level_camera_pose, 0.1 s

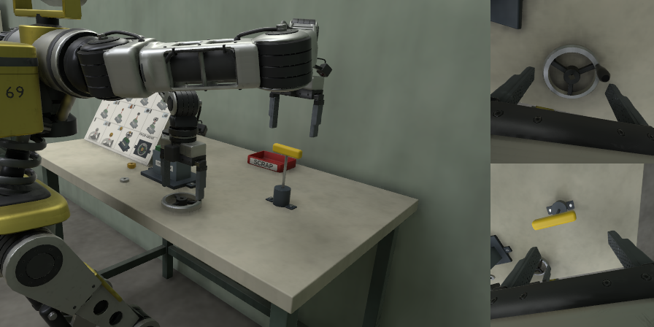R 123 174 870, 0 100 0, 75 0 -66, 104. L -133 342 868, 0 100 0, 78 0 -62, 110. Base. Camera 388, 2 30 95, 100 -6 0
R531543468500600500575500434104 L467586467500600500578500438110 B500500500

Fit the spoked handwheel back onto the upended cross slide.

L467592467500600500579500438110
